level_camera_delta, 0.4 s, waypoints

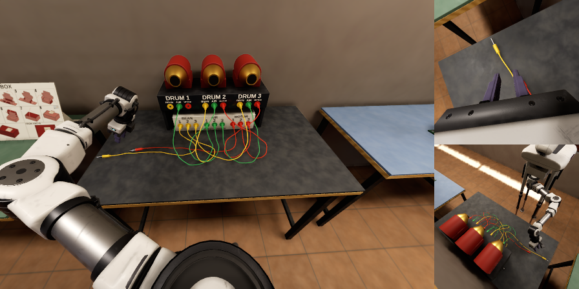R -433 456 520, -48 87 6, 14 1 99, 27. Base. Head -4 44. Camera 1373, 0 69 72, 100 0 0

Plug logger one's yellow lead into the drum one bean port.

R413574486500468501500 B500500500
